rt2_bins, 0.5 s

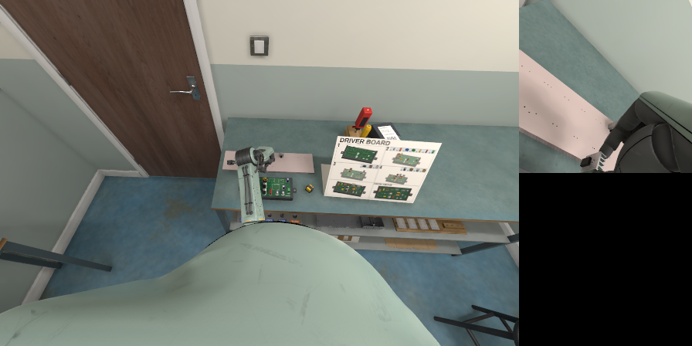R 645 115 85, 1 -25 -97, 100 -7 3, 8, tips 20 37 148, 21 75 150, 8 53 76, -13 51 67. Base. Camera 98 16 899, 52 12 -84, 23 -97 0

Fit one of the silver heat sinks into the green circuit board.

0 118 102 128 128 127 21 255 128 128 128 128 128 128 128 128 128 128 128 128 128 128 128
